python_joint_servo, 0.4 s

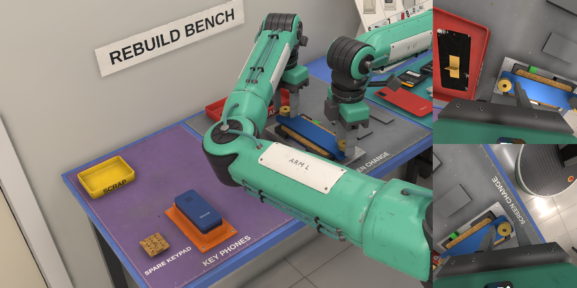R joints 90 18 -85 107 -89 95 -157, 486 15 57, 1 0 -100, -91 40 -1, 42. L joints 84 11 -74 70 80 -101 156, 683 15 58, -1 -1 -100, -99 -16 1, 42. Torso joints 479. Base. Camera -119 690 719, 70 -41 -58, -56 -82 -11
right.servo_j([1.567, 0.313, -1.484, 1.874, -1.561, 1.650, -2.735])
right.gripper.move(0.042)
left.servo_j([1.464, 0.200, -1.295, 1.224, 1.392, -1.763, 2.722])
left.gripper.move(0.042)
torso.move(0.479)
base.move(0.000, 0.000, 0.000)

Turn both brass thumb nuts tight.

right.servo_j([1.566, 0.315, -1.484, 1.875, -1.560, 1.649, -2.713])
right.gripper.move(0.002)
left.servo_j([1.465, 0.199, -1.297, 1.222, 1.394, -1.763, 2.693])
left.gripper.move(0.002)
